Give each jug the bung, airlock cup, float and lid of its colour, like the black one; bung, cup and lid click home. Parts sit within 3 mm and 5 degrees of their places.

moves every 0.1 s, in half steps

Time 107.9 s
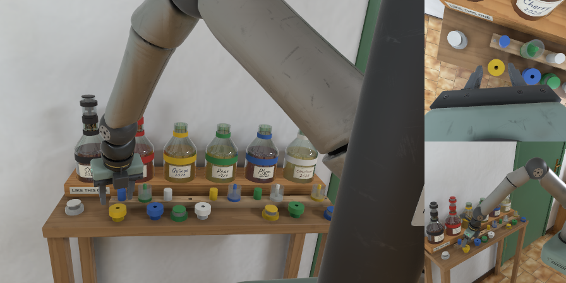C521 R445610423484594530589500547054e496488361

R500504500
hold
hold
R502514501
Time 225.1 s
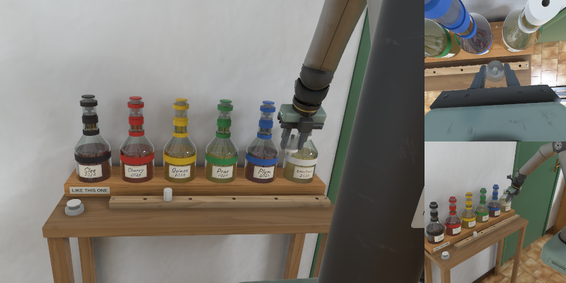C521 R561578456496594534599500511037e555464368

R536414540e510490483
R540420547e512498497
R544430556e514508513
R546448568e516520535
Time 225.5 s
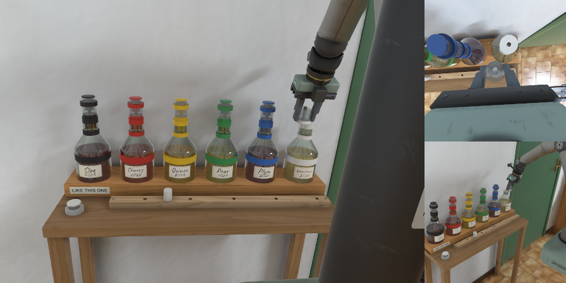C521 R570561467496594534599500511037e558464367

R545468575e516530550
R531490562e513530546
R518504543e509524535
R506504521e503512518
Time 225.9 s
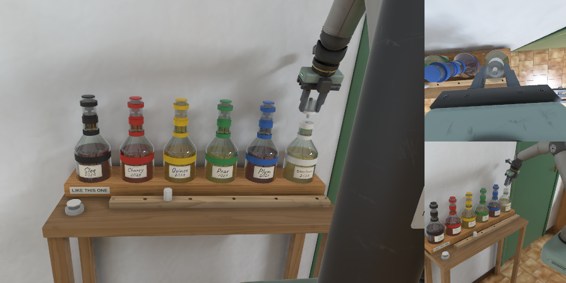C521 R576559479496594534599500511037e561470376

R502502506e500504506
hold
R500500500
R500502500
R500510500
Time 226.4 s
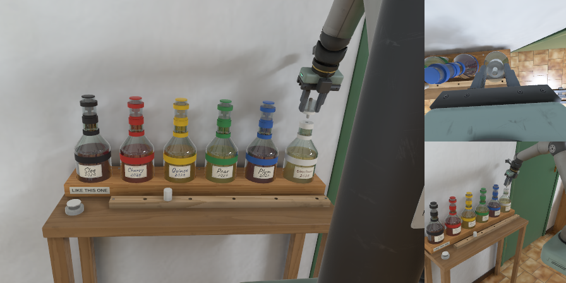C521 R576559480496594534599500511037e561470377

R500518500
R500518500
R500516500
R500520500
